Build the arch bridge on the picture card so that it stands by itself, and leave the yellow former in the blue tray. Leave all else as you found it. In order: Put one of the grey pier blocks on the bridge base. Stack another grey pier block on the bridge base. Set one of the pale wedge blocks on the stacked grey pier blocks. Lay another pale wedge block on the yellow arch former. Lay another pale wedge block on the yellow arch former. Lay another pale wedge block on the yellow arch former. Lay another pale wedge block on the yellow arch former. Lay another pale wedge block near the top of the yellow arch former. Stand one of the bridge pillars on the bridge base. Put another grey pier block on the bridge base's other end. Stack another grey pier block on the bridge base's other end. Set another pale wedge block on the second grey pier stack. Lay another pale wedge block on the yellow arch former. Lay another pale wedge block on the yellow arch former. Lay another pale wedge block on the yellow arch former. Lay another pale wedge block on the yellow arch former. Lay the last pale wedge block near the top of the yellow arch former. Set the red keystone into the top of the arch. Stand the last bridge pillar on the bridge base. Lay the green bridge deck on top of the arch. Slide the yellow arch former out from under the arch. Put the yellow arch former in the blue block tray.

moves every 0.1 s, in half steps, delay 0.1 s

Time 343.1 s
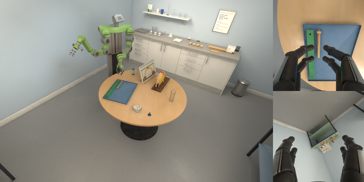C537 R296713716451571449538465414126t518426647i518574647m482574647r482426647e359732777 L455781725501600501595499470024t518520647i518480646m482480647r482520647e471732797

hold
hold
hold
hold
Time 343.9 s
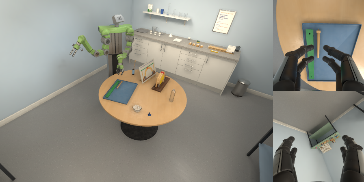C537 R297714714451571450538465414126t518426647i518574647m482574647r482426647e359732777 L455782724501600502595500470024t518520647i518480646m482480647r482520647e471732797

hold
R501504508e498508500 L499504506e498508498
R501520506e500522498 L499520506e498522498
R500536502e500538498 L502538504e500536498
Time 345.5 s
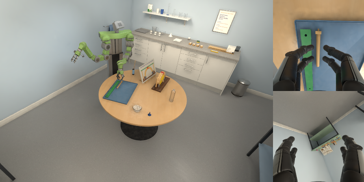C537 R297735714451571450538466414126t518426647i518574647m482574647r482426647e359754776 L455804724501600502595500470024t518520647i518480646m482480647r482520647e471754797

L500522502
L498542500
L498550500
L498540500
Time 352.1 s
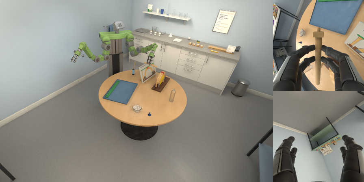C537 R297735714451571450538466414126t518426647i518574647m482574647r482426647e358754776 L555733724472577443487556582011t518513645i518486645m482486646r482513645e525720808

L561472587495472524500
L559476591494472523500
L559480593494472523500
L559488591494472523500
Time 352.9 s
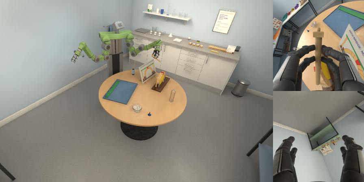C537 R297735714451571450538466414126t518426647i518574647m482574647r482426647e358754776 L581726760476560424437550559011t518513645i518486645m482486646r482513645e531722832

L557528566486474521500
L558534560486474521500
L558538556484472522500
L557544548484472522500
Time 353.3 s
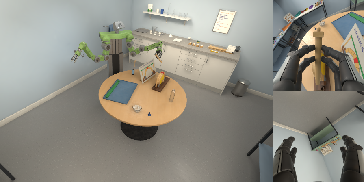C537 R297735714451571450538466414126t518426647i518574647m482574647r482426647e358754776 L593732773484548414419543540011t518513645i518486645m482486646r482513645e533728842

L556552540482474520500
L557560532480474520500
L556566526480474520500
L556570522480474518500
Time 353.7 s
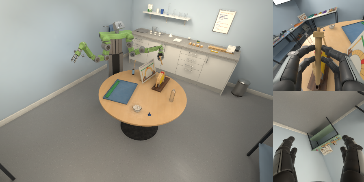C537 R297735714451571450538466414126t518426647i518574647m482574647r482426647e358754776 L606744781494534406407533518011t518513645i518486645m482486646r482513645e534736848

L556570518478474518500
L554572518478474520500
L555574516478474520500
L555576514478474518500
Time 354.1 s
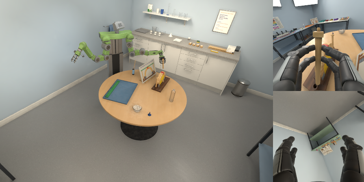C537 R297735714451571450538466414126t518426647i518574647m482574647r482426647e358754776 L618759784508519402402520496011t518513645i518486645m482486646r482513645e536746850

L551576509478474518500
L546572507478476516500
L538564504480480514500
L528548503485486510500
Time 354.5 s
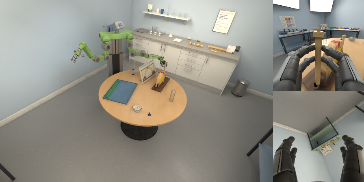C537 R297735714451571450538466414126t518426647i518574647m482574647r482426647e358754776 L630774787523505403403506477011t518513645i518486645m482486646r482513645e540754851

L518532500491490507500
L510514499496494504500
L502502500
hold
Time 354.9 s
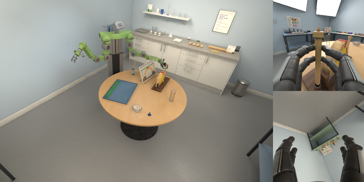C537 R297735714451571450538466414126t518426647i518574647m482574647r482426647e358754776 L634780787528500404404499472011t518513645i518486645m482486646r482513645e542758851

hold
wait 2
L498498500
L496498500
hold
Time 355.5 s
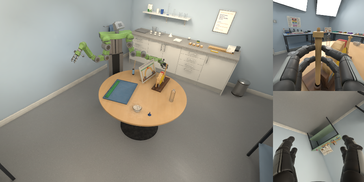C537 R297735714451571450538466414126t518426647i518574647m482574647r482426647e358754776 L634780787529500404404499471011t518513645i518486645m482486646r482513645e542758851

hold
hold
L500506498500494498500
L500516496498488498500e478524496
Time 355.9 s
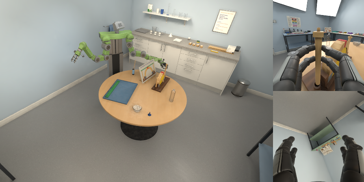C537 R297735714451571450538466414126t518426647i518574647m482574647r482426647e358754776 L633780786529500404404500471011t518513645i518486645m482486646r482513645e542758851

Re500498498 L500520496498488498500e478532496
L500516500498492498500
L500512502
L498512502
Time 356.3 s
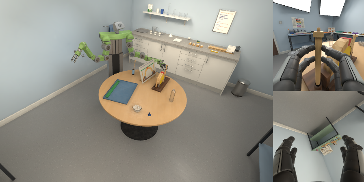C537 R297735714451571450538466414126t518426647i518574647m482574647r482426647e358754776 L634784786536499407407501464011t518513645i518486645m482486646r482513645e538763850

L500512502
L500514502
L498520502
L498524500
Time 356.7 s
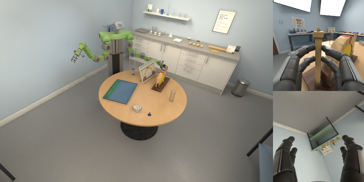C537 R297735714451571450538466414126t518426647i518574647m482574647r482426647e358754776 L634788786536499407407501464011t518513645i518486645m482486646r482513645e538764850

L500524500i500541472m500541471r500462477
L500520502
L498514502
hold
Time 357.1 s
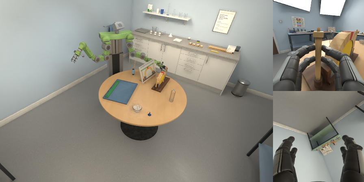C537 R297735714451571450538466414126t518426647i518574647m482574647r482426647e358754776 L634793786536499407407501464011t518513645i518486645m482486646r482513645e540765850

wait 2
Lt500485493i500523489m500524489r500479491
Lt500499500i500501500m500501500r500499500
Lt500501500i500499500m500499500r500501500
Lt500501500i500499500m500499500r500501500
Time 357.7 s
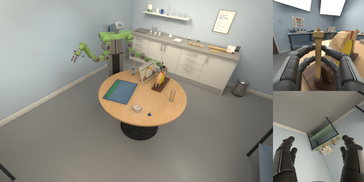C537 R297735714451571450538466414126t518426647i518574647m482574647r482426647e358754776 L634793786536499407407501464014t518514646i518484646m482485646r482514646e540766850

Lt500502499i500499499m500499499r500501499
Lt500502499i500498499m500499499r500502499
Lt500510500i500491500m500491500r500509500
Lm500490501r500510501
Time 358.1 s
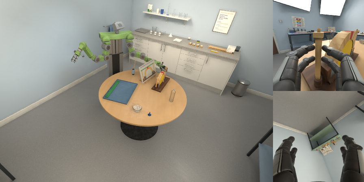C537 R297735714451571450538466414126t518426647i518574647m482574647r482426647e358754776 L634793785536499407407501464018t518517645i518482645m482483646r482517645e540766849

Lt500507501m500492501
Lr500504501
Lm500499500
Lt500501500
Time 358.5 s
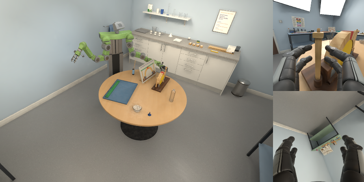C537 R297735714451571450538466414126t518426647i518574647m482574647r482426647e358754776 L634793785536499407407501464035t518525646i518474646m482474647r482526646e540766849

hold
hold
L494498517t500506500i500494500m500494500r500506500e489510507
L486498535t500507500i500492500m500493500r500508500e476522516
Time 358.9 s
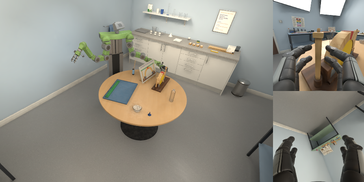C537 R297735714451571450538466414126t518426647i518574647m482574647r482426647e358754776 L634793786536499407407501464036t518526646i518474646m482474647r482526646e540766849

Re500498498 L478496554502500500500r500507500e465534522
L476492558506500503500e461524524
L477480544517500506500e464506516
L482468522527502509500m500499500
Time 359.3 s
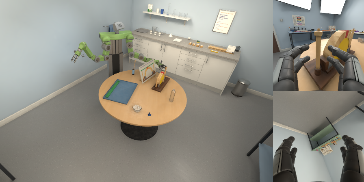C537 R297735714451571450538466414126t518426647i518574647m482574647r482426647e358754776 L629792796536503407407500464050t518533646i518467646m482467647r482533647e533771854

L485464510533502514500
L485466506535500514500
L487468505535500512500
L487476505535500514500
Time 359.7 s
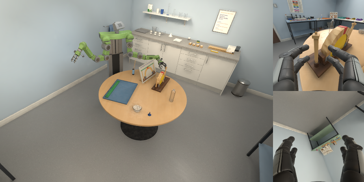C537 R297735714451571450538466414126t518426647i518574647m482574647r482426647e359754776 L626786798535529411407501464050t518533646i518466646m482467647r482533647e528766854

L487480505535500514500
L487486507535500514500
L485490504535502514500
L487492505535502514500
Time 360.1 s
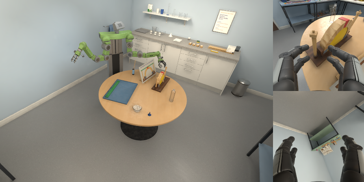C537 R297735714451571450538466414126t518426647i518574647m482574647r482426647e359754776 L623784799531553421407500464050t518533646i518466646m482467647r482533647e527759852

L487494505535500514500
L487494505537500514500
L485496504537500514500
L488494503535500512500
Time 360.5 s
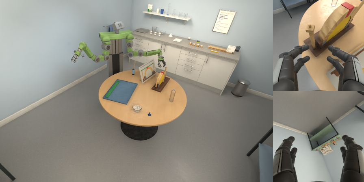C537 R297735714451571450538466414126t518426647i518574647m482574647r482426647e359754776 L621783801524574438407500464050t518533646i518466646m482467647r482533647e530752849

L488496503535500512500e519474474
L488496503535500514500e523480472
L487498505535500514500e523480470
L487496505535500514500e523478468
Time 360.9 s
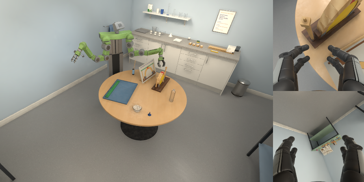C537 R297735714451571450538466414126t518426647i518574647m482574647r482426647e359754776 L618783801516590458407500464050t518533646i518466646m482467647r482533647e534746844

L486496503535500514500e524478464
L486498503535500514500e524478462
L488496503535500512500e524478464
L490498503531500511500e522480464
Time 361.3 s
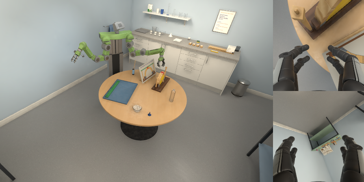C537 R297735714451571450538466414126t518426647i518574647m482574647r482426647e359754776 L615783803507598483407500464050t518533646i518466646m482467647r482533647e539742837

L492498503525500511500e517484472
L492498501517500508500e512488479
L496498502510500503500e503494488
hold
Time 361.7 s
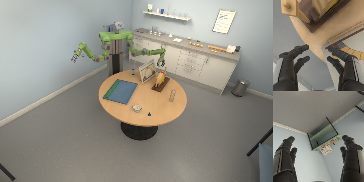C537 R297735714451571450538466414126t518426647i518574647m482574647r482426647e358754776 L613783803500600499407499464050t518533646i518466646m482467647r482533647e543738831

hold
L498498502
R500492502e500492498 L498490502e502494498
R500476502e500478498 L500476500e502480498
R500460502e498464496 L500460500e502464498
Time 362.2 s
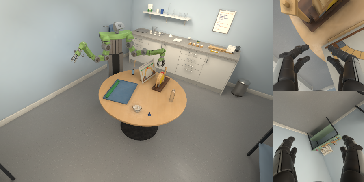C537 R297735714451571450538466414126t518426647i518574647m482574647r482426647e358754776 L613783803500600500407500464050t518533646i518466646m482467647r482533647e543737831

R500450502e496454496 L498450502e500456500
R498452502e498454498 L498452504e500456500
R498456504e500456500 L500454504e500456500
R498460504e502460500 L500460502e502458500
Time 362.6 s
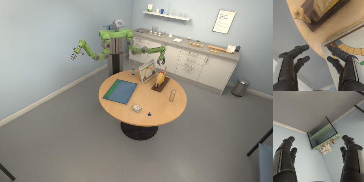C537 R297725714451571450538465414126t518426647i518574647m482574647r482426647e358745776 L613773803500600499407500464050t518533646i518466646m482467647r482533647e543729831

R500458502e502460500 L500458502e500458498
R500456502e500458498 L498458502e500458498
R500458502e500458498 L498458502e500460500
R498464502e502462500 L498462502e500464498
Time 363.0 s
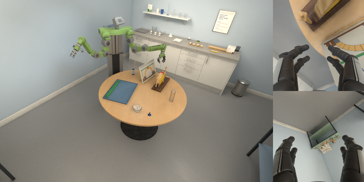C537 R298716714451571450538466414126t518426647i518574647m482574647r482426647e358736776 L613764803500600500407500464050t518533646i518466646m482467647r482533647e543720831

R498474502e504470502 L500472502e500470500
R498486502e504484502 L500486502e500482500
R500496502e504494500
Re502500498
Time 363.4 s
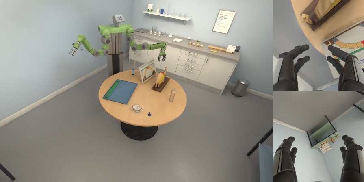C537 R297711714451571450538466414126t518426647i518574647m482574647r482426647e358730776 L613759803500600500407500464050t518533646i518466646m482467647r482533647e543714831

hold
hold
B500500499
L498498502 B502501493
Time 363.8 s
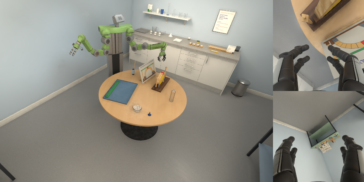C537 R297711714451571450538466414126t518426647i518574647m482574647r482426647e359730776 L613759803500600500407500464050t518533646i518466646m482467647r482533647e543714831

B505503480
B508505465
B512507452
B515509442
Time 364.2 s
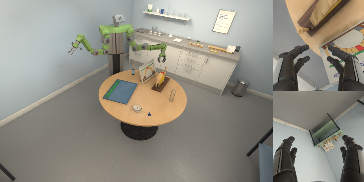C537 R290711723447571453531465412126t518426647i518574647m482574647r482426647e356730779 L611758789500600499404500471050t518533646i518466646m482467647r482533647e544714823

B517510433
B518510427
B519510425
B519510425
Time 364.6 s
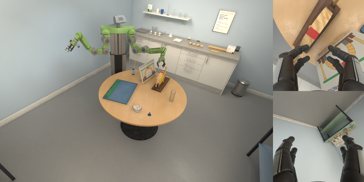C537 R274711747439571465513466407126t518426647i518574647m482574647r482426647e351730790 L602759748500600500400500490050t518533646i518466646m482467647r482533647e543714797

B518510428
B516509435
B514508445
B511506456
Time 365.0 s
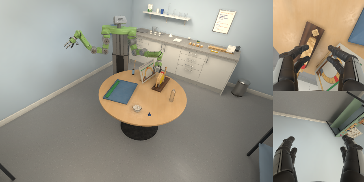C537 R263711776433571478494466406126t518426647i518574647m482574647r482426647e346730802 L584759710500600500401500511050t518533646i518466646m482467647r482533647e536714769

B508505469
B504502484
hold
hold
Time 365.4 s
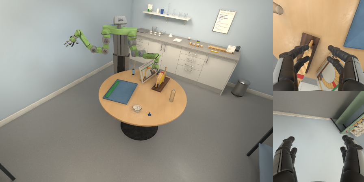C537 R260711787431571483487466407126t518426647i518574647m482574647r482426647e345730808 L576759697500600500402500518050t518533646i518466646m482467647r482533647e531714757

hold
hold
hold
L478508496
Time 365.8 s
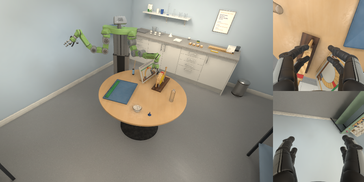C537 R260711787432571483487465407126t518426647i518574647m482574647r482426647e345730808 L576758697500600500402500518050t518533646i518466646m482467647r482533647e530714757

L453516491
L425524484500502500500
L408528480
L400532479500502500500
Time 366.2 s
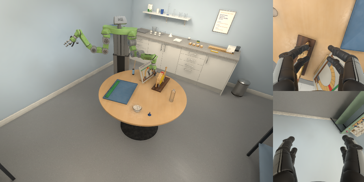C537 R260711787431571483487466407126t518426647i518574647m482574647r482426647e345730808 L564763694500600499402500519050t518533646i518466646m482467647r482533647e525716758

L398534477e449528503
L398534477500502502500e452528499
L398536479502504502500
L397534483
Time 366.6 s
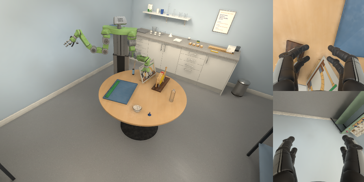C537 R260711787431571483487466407126t518426647i518574647m482574647r482426647e345730808 L542770689500600500402500520050t518533646i518466646m482467647r482533647e514722759

L397536489500502500500
L396536495
L395536501500502502500
L396536509500504502500
